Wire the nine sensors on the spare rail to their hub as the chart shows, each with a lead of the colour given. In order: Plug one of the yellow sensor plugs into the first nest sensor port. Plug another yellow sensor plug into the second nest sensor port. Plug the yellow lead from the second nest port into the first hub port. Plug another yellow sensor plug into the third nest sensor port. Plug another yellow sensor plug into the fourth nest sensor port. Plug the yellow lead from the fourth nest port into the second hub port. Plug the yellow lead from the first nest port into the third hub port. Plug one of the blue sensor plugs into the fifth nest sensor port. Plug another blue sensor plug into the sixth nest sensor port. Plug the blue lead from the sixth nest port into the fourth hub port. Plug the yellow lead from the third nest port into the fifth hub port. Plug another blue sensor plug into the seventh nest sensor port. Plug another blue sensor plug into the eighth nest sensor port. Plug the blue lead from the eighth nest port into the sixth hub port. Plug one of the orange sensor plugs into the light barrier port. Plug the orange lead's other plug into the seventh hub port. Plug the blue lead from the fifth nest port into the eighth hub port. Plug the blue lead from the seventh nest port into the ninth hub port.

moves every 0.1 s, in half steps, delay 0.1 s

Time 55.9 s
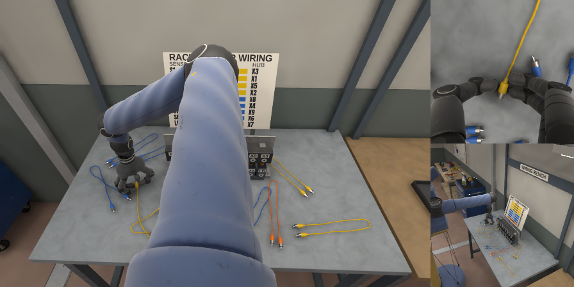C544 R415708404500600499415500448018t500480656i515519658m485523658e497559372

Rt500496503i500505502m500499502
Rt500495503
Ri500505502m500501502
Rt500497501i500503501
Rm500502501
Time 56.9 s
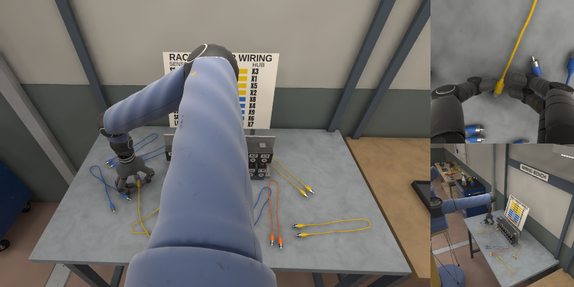C544 R415708404500600500415500448023t500477658i515522660m485521660e497558372

Rt500501501i500499501m500500501
R500500498500504500500t500505500i500495500m500496500
R500498498500510500500
R500500500500514500500t500504500i500495500m500495500
R500500500500516500500t500503500i500495500m500495500
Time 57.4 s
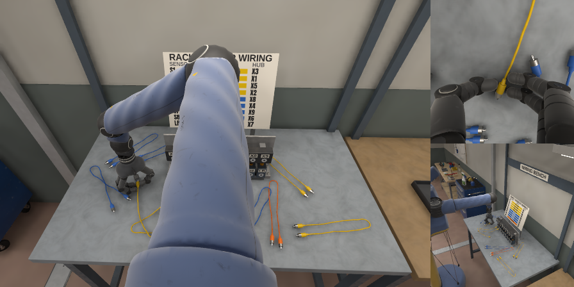C544 R415708405500600500412500452015t500481658i515518660m485518660e498559372

R500500498500512500500i500495500m500496500
Rt500503500i500495500m500495500
Rt500498500i500495500m500501500
Ri500495500m500501500
R500500498i500495500
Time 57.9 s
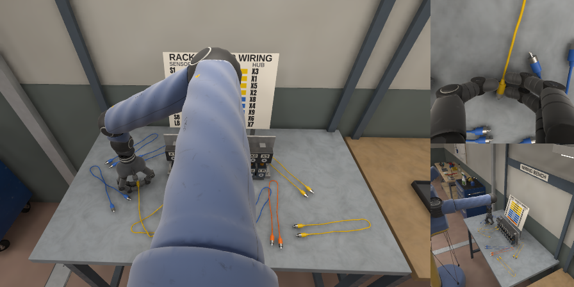C544 R415708405500600500409500458009t500482658i515512660m485515660e499560372

Ri500495500
Ri500495500
Ri500495500
Rt500505498i500497498m500497499
R500496498t500511495i500494495m500492496
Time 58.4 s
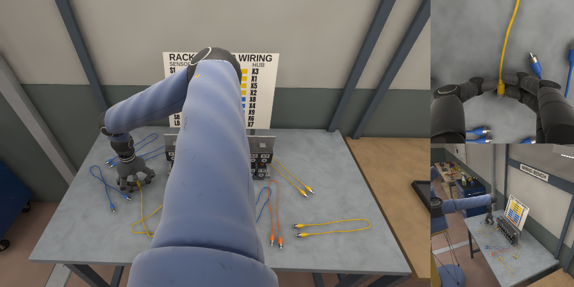C544 R415708405500600499409499458009t500480659i515507661m485516660e499560372

R500478498t500516492i500490493m500488494e498484500
R499452496t500512495i500492495m500491496e506466501
R503426495500502500500t500511495i500491495e516452498
R515412492500504500500t500510495e528444495
R544414479498512499500t500512494i500490495m500490495
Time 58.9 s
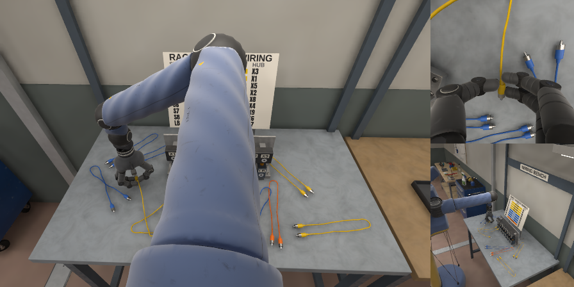C544 R416697404500600500409499459005t500483658i515508660m485515660e501553372

R574422467496522499500t500513493i500489494m500488494
R597432460496528499500t500515492i500487493m500487494
R609442457494530499500e611464473
R611450458493530498500
R604456471493528498500
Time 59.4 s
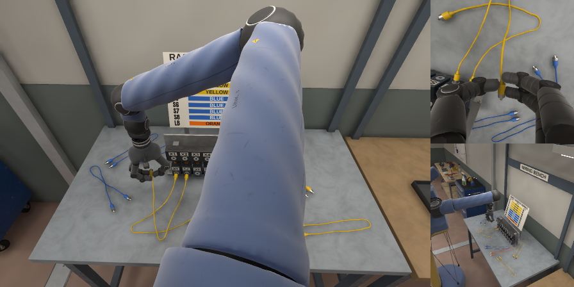C544 R439678395499600497402499480004t500484658i515508661m485515660e526540367

R580474507493522498500
R554492544496516499500
R526504555e499506502
R506506544t500511494i500489494m500489495
R497502523
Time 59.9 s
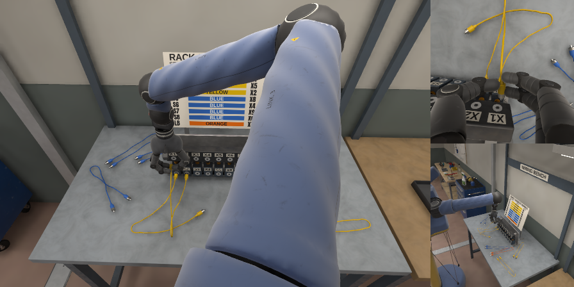C544 R455675402499600494400499494004t500484658i515508661m485515661e541537362

Rt500510495i500490495m500490495
Ri500490494
hold
hold
hold
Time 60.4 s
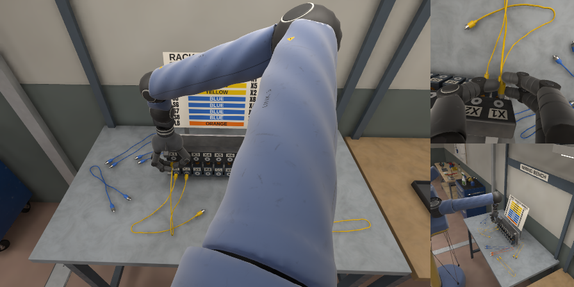C544 R455675404499600495400499494005t500484658i515508661m485515661e540537362

R498498499504506499500
R498500499508514498500
R499500502508514498500
R499498506504508499500
R500498508
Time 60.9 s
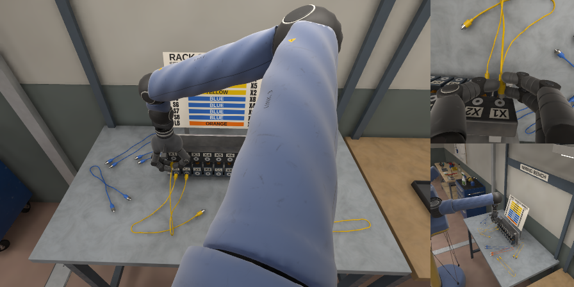C544 R455675405500600499400500502005t500484658i515508661m485515661e541538362

R498498509
R498496507
R498496507
R498496509t500512494i500489494m500490495
R498496511t500513493i500488493m500488494
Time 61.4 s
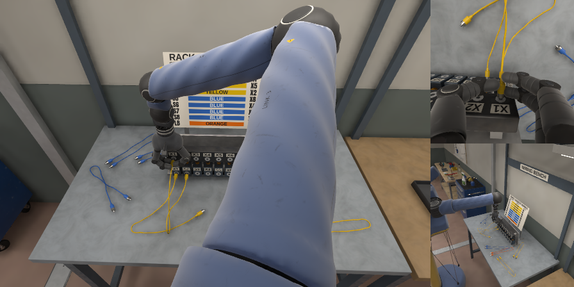C544 R455675407500600499400500503004t500484658i515508661m485514661e540538362

R498496511t500514492i500487492m500487493
R499498513t500515491i500486491
R499498515
R499496513
R499496513
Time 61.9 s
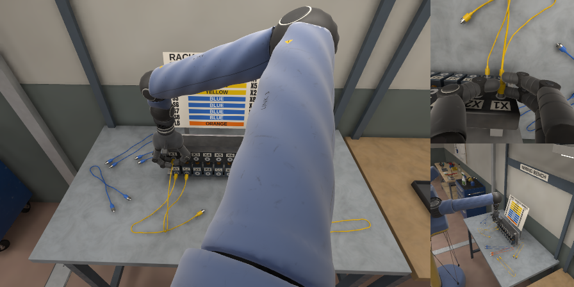C544 R455675409500600498400500502004t500484658i515508661m485514661e539539362

R498498499
hold
hold
hold
hold
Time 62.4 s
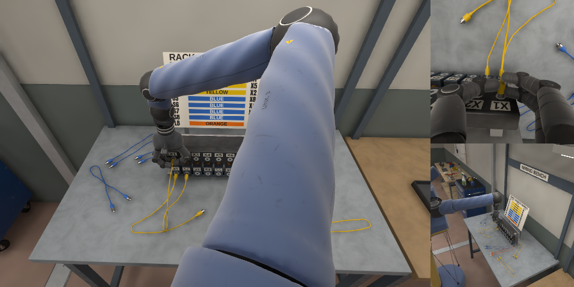C544 R455675408500600499400500503004t500485658i515508661m485514661e539539362

hold
R498496499
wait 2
R499498496t500514492
Rt500509494i500493494m500492494
Rt500500499i500505498m500501498
Rt500493500i500512499m500507499
R497498497t500492501i500514500m500508500
Rt500491502m500507500
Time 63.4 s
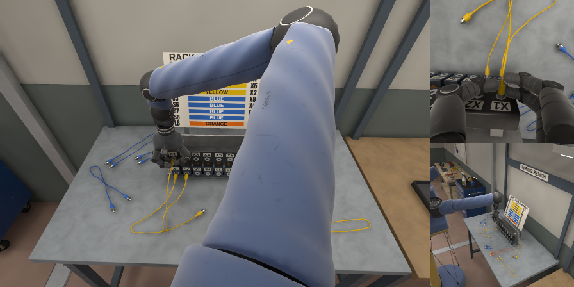C544 R456676408500600499400500502009t500483657i515513659m485517660e540539362

Rt500497501i500505500m500503500
R498494499i500501500
R498478490
R497460478
R497448455502500500500
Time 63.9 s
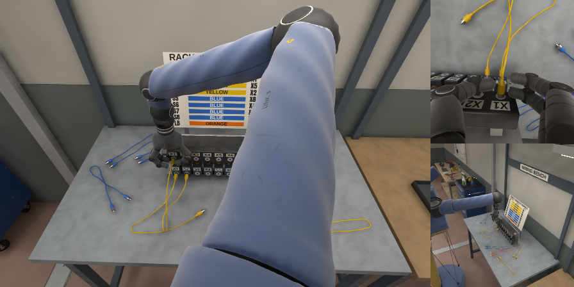C544 R455674408500600499400500502024t500476659i515522660m485523660e540538362

R499444436501502498500e525464484
R513448425501510498500e538468478
R535462424500522500500e560480469
R573486437498538500500
R603510456498554500500
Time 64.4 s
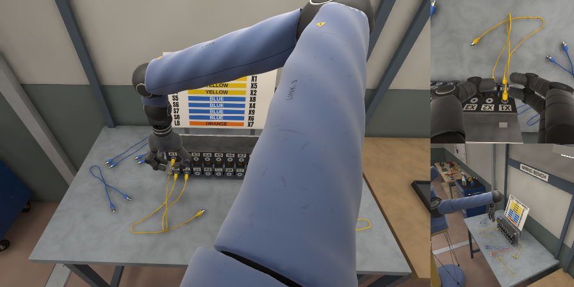C544 R459662392500600501401500511024t500476659i515522660m485523660e551530356

R619522471498562499500e603532448
R622526476500564498500e599530443
R619526481500564498500e598528437
R617526484500564500500e595532432
R618524488500564498500e588532431
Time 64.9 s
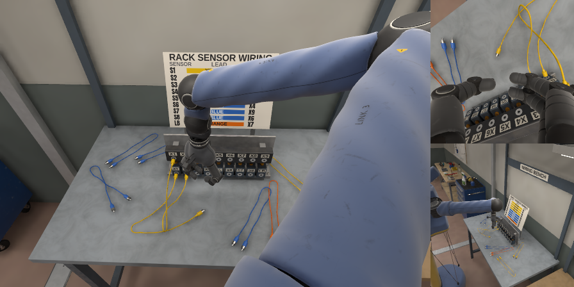C544 R490667384500600501421500561024t500476659i515522660m485523660e578536341

R621526491500562498500e580532431
R623528497500562498500e576532430
R621526499500564498500e571530429
R620526502501564498500e560528434
R620526502501564498500e556528433
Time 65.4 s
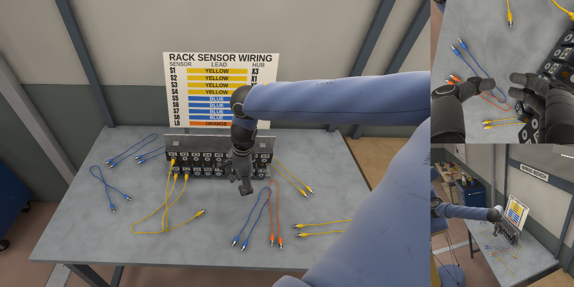C544 R523675383500600500469500595024t500476659i515522660m485523660e599544322

R620524504501562498500e552526434
R620526504501562498500e545526440
R621526506501562498500e538524445
R621526506501564498500e531524451
R620526504502564500500e529522452
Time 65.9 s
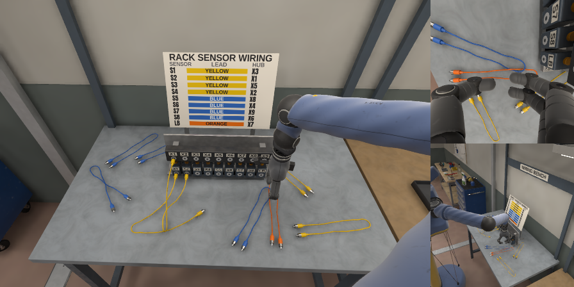C544 R555683385500600500527500596024t500476659i515522660m485523660e612550305

R618524504502562500500
R610522504501558498500
R599520503501552498500e516536471
R575514502501540498500e511534479
R549510500501526498500
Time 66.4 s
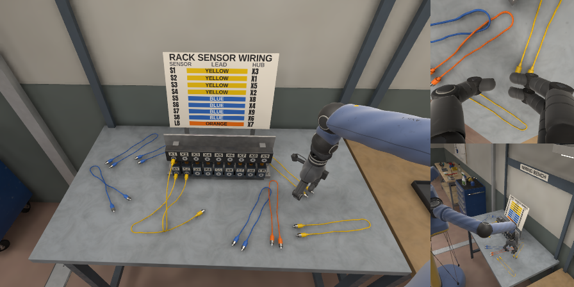C544 R586690387500600500574500567024t500476659i515522660m485523660e619557294

R521502501501512498500
hold
hold
hold
hold
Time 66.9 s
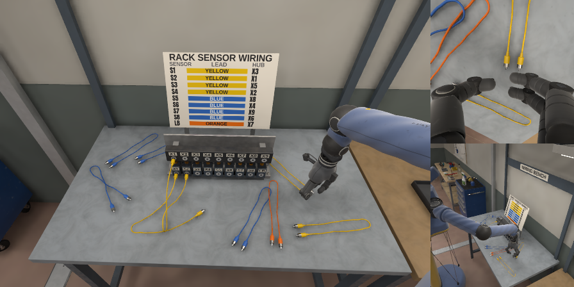C544 R593692387501600500582499557024t500476659i515522660m485523660e620559292

hold
R489502505t500492500i500508500m500508500
R480506509t500486504i500517507m500516507
R474508512500502500500t500483512i500519516m500519516
R476508512t500483517m500513515
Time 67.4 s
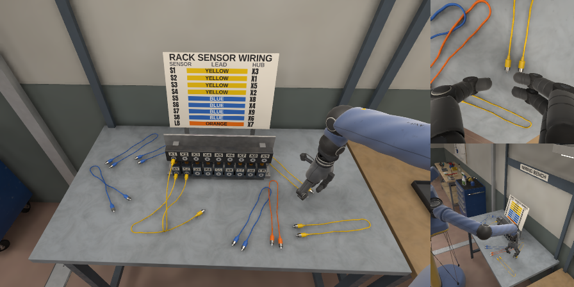C544 R591693389501600500582499557044t500466661i515533665m485533664e619559294

R476508512
R476508510i500504504m500504504
R476508510500500502500t500498501
R478510512t500500499
R482514509t500500499
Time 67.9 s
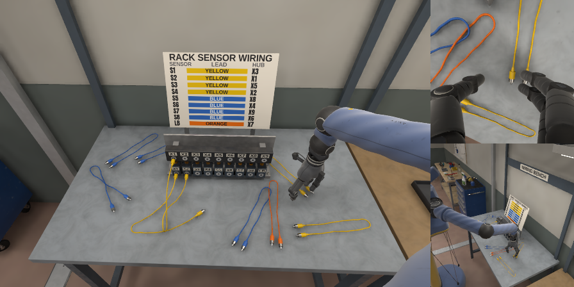C544 R585696393500600500583500556072t500452677i515546678m485546678e616561299

R487518505
R492520502e490510519
R496520499e491506515
R497510497
hold
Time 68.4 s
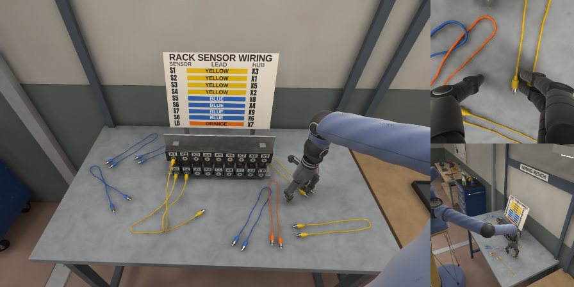C544 R583702394500600500583500556072t500452676i515546678m485546678e614563303

hold
hold
hold
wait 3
R498502499t500506491i500492487m500492487
R498508499t500511486i500488482m500488482
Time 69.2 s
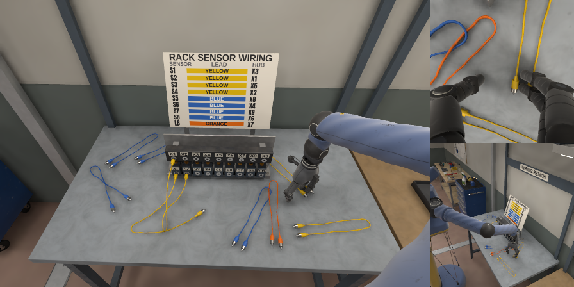C544 R583702394499600500583500556072t500452676i515546678m485546678e614563303

R498512499t500511484i500489485m500489485
R498514499t500509490i500490493m500490493
R498512499t500506495i500490498m500490498
R498508500i500494499m500500499
R496504501t500503500i500495500m500503500
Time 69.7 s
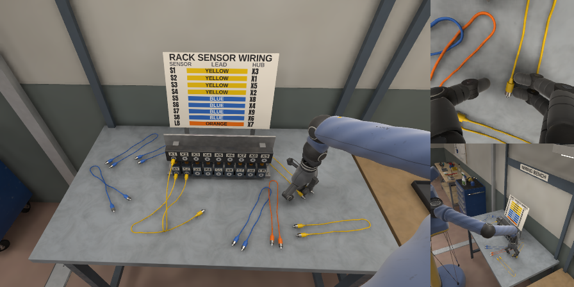C544 R583706394499600500583500556038t500468659i515529660m485529660e613565304

R496502499t500505500i500496500
Rt500503500i500501500m500499500
R499500496t500504498i500499499m500495499
R500500498t500508496i500495497m500491497
Rt500513494i500489495m500488495
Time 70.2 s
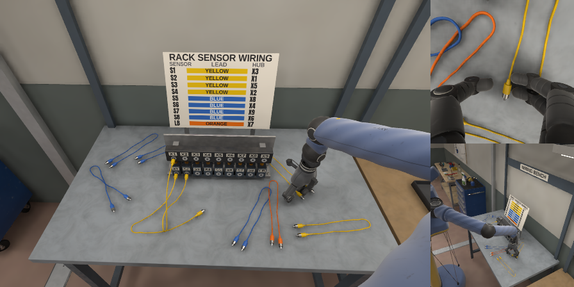C544 R582708394500600500583500556032t500473658i515525660m485529660e612565305

Rt500512495i500489496m500489496
Rt500509497i500492497m500492498
Rt500493505i500503504m500503504
Rt500490506i500509505m500505505
Rt500490506i500510505m500506505
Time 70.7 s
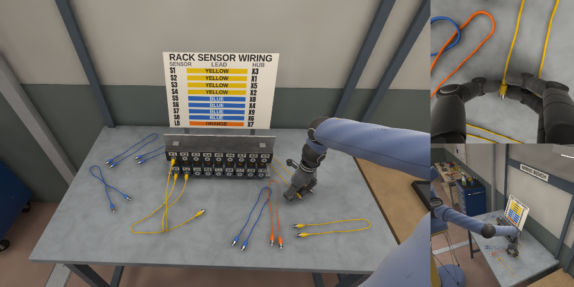C544 R583708394499600500583500556009t500484654i515514656m485518657e612565305

Rt500501502i500500502m500500502
R499498496t500507500i500496500m500495500
R501500496t500508500
R501502496i500495500m500495500
Rt500503500i500495500m500495500
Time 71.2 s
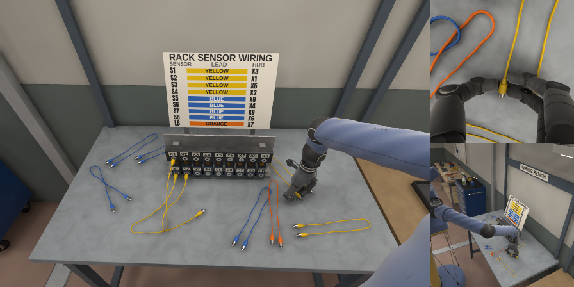C544 R583708394500600500583500556013t500482659i515517660m485518660e613565305

R499500496t500497500m500500501
Ri500495500m500501500
Rt500500499i500499499m500499499
Rt500508497i500496498m500494498
Rt500513493i500493495m500490495
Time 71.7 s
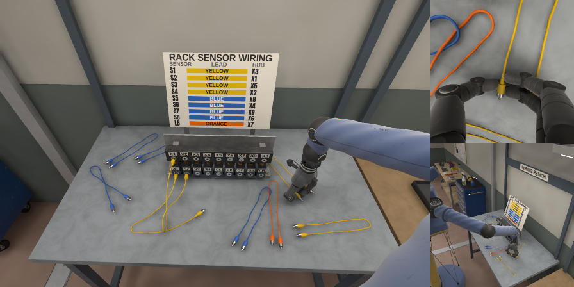C544 R583708394500600500583500556010t500482658i515512660m485516660e613566305

Rt500515492i500490494m500488494
hold
Ri500490495
Rm500488495
R500488498500494500500
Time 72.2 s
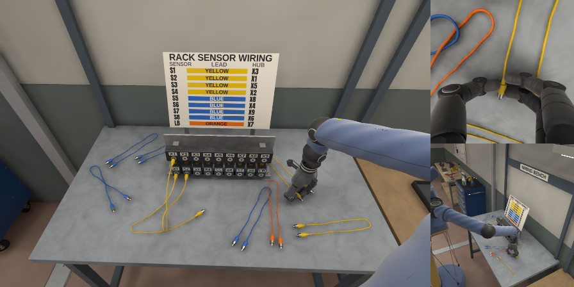C544 R583708394500600500583500556005t500486657i515512659m485514659e613566305

R500472498500482500500
R498448499500468500500t500511494i500491496m500489495
R498426499500458500500t500509495i500492497m500491496
R504404499500456500500t500510494i500491496m500490495
R511392502500462500500t500512494i500490495m500489495
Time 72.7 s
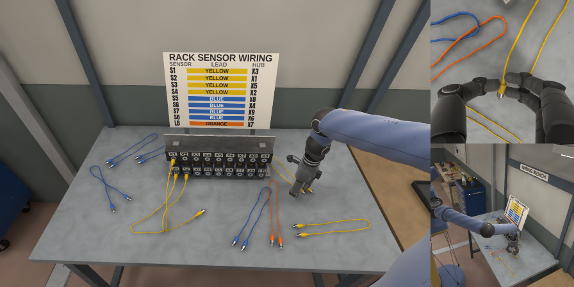C544 R583696394500600501565500576005t500485658i515513660m485514660e614561302

R520380505498470500500t500513493i500489494m500487494e507448486
R528372506498478500500t500514492e506444484
R532364507502482501500i500488494m500487493e513456470
R534364504509484504500e520466454
R538364503516486506500e527474434
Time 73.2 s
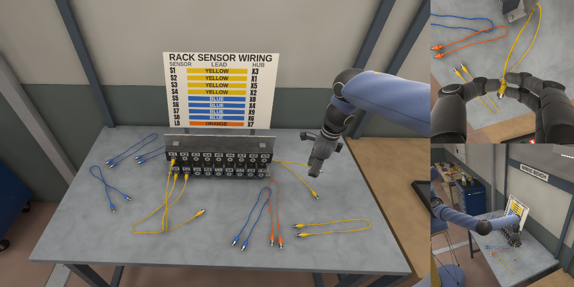C544 R591663396499600503545498589005t500486658i515512660m485514660e619549293

R538364503521486509500e531488423
R536364504527486510500e532502414
R536366504531486511500e531508408
R535370502535486508500e527516409
R533368502536486506500e524522412
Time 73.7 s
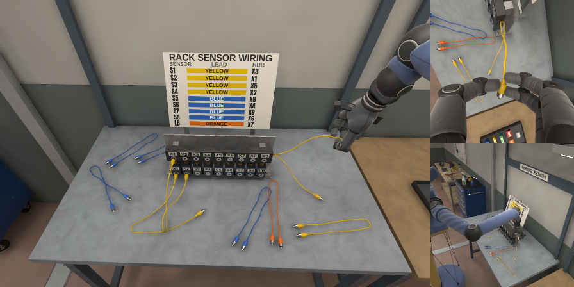C544 R601628398488596527534479592005t500486658i515512660m485514660e627546270

R527368502536488504500e518520422
R521368501536492504500
R515368501535494502500
R510368498533496498500
R503376497530498497500
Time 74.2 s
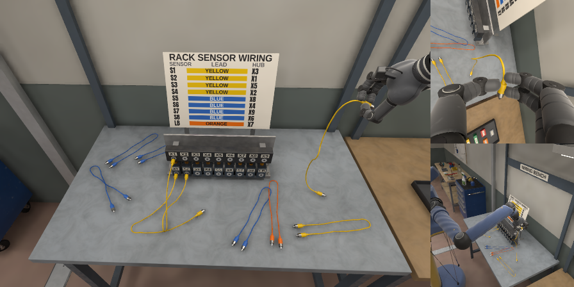C544 R607593399483582555526450583005t500486658i515512660m485514660e632552250

R500390498526498496500
R498414499519500495500
R495440497513502495500t500512493i500489494m500488494
R490476492508498492500t500513493m500487494
R484512485503492489500t500510495i500492496m500490495
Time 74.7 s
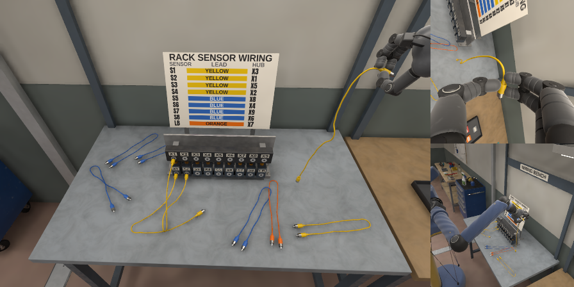C544 R608570399487571569523435572005t500486658i515512660m485514660e633554243

R468544469499482486500i500491495
R449562453494474485500
R433572436494466483500
R422578426494460483500t500512493i500490494m500488494e500536459
R417580421492458483500t500514492i500489494m500487493e499536461
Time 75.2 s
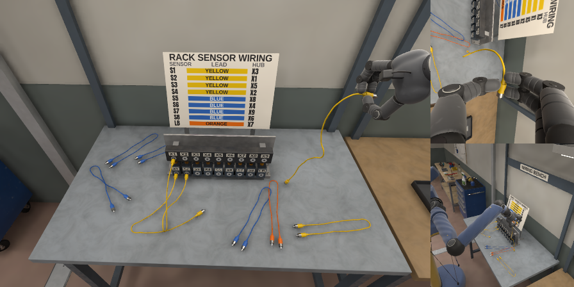C544 R596585388483575564497435576005t500486658i515512660m485514661e633559236

R415582420492456483500t500514491i500488493e498536466
R415582422492456485500e499528469
R415582422492456485500m500486493
R412586425490454484500
R407586430486452483500
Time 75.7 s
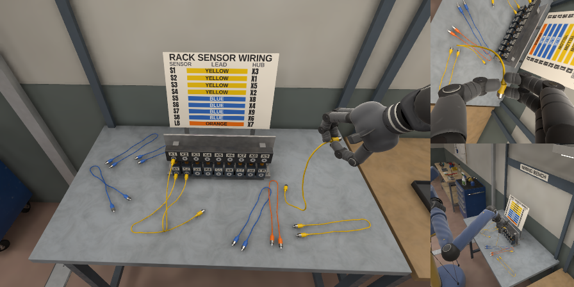C544 R574608367473582550458443571004t500486658i515512660m485514660e633567227

R400586446483452481500
R393588464481450480500
R397580484481454480500
R407566500483460481500
R415556506485466481500e478440631
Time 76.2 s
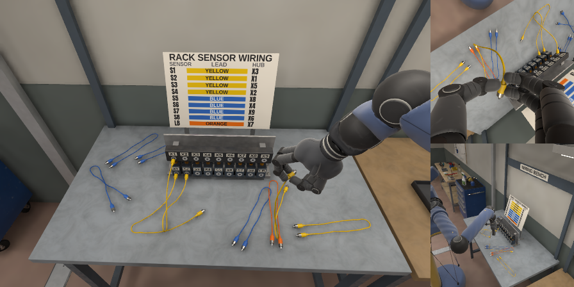C544 R548631356474593525422464552004t500486658i515512660m485514661e633558244

R419550507487468481500e469444635
R424546510489470482500e460454633
R425548512489472482500t500513492i500489494m500487493e449462638
R423548515489472482500e443464637
R420550517492470483500t500514492i500488494e434476635
